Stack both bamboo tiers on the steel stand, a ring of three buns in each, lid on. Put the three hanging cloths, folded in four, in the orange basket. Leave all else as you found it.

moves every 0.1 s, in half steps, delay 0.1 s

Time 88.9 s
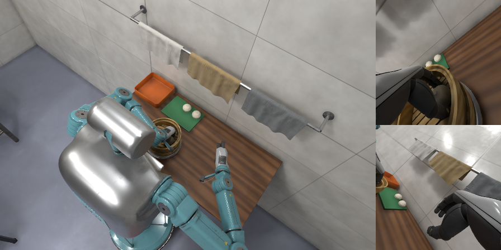C560 R558792379508581558511441580036t515522624i521572626m504572626e559758260 L497822408500600500456500410059t515490625i521416625m504416626e435773439

L500456500
L502442502500502500500e513466513
L505442510500506500500e516442525
L514450537500512502500e500416540
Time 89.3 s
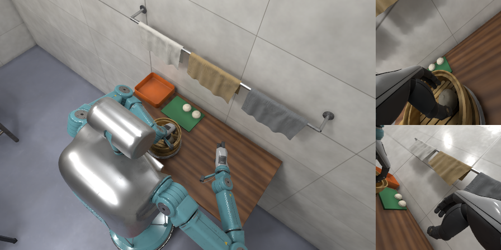C560 R558792379508581558511441580036t515522624i521572626m504572626e559758260 L497810410501600500453500412059t515490625i521416625m504416626e438765442

L522466563500520502500i500499500e474422542
L524482569500526500500e456446535
L522496561500530500500m500499500
L521500555500530500500
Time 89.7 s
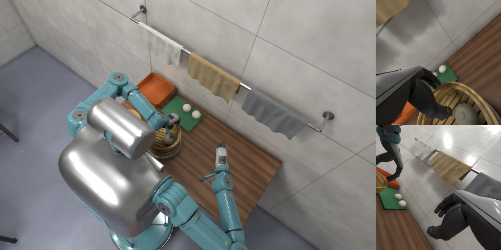C560 R558792379508581558511441580036t515522624i521572626m504572626e559758260 L502807423500600500437500422060t515491625i521416625m504416626e430753449

L519502549500530500500t501501500i500499500
L517502547500532498500
L517504545500532498500m500499500
L517504545500530500500
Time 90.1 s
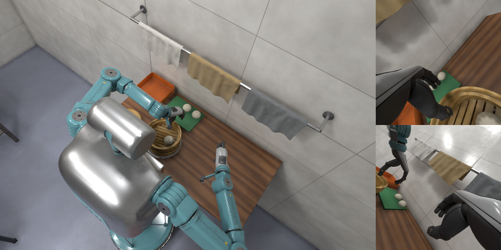C560 R558792379508581558511441580036t515522624i521572626m504572626e559758260 L506807433500600500421500439061t515491625i521415625m504415626e422750452

L517506545500530500500t500501500
L517506547500532500500
L517506551500530500500i500499500m500499500e484480507
L522510557500528498500
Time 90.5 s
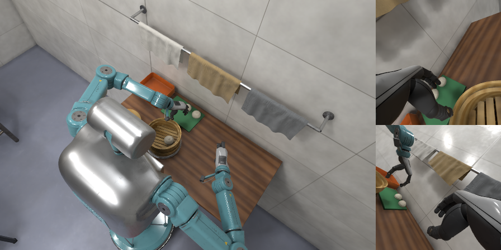C560 R558792379508581558511441580036t515522624i521572626m504572626e559758260 L509809442499600500410500456062t515492625i521415625m504414625e419747453

L524518561500526498500t500501500i500499500
L524528567500526500500
L526536569500526500500t500501500i500499500m500499500
L528544568500526500500t500501500
